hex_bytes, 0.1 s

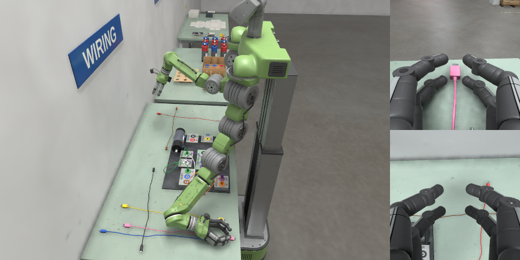R -248 856 1592, -41 91 3, 8 0 100, 30, tips 18 -23 147, 18 23 146, -18 23 147, -18 -23 147. L 143 1098 709, 94 30 -15, -16 0 -99, 19, tips 18 18 146, 18 -17 146, -18 -19 147, -18 19 147. Base. Camera 1925, 0 59 81, 100 0 0

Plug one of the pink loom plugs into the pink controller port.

800800800800800800C308008008008008008008008008008008008007F9800807800800800D838008008008008008008008008008007F17EA800800800
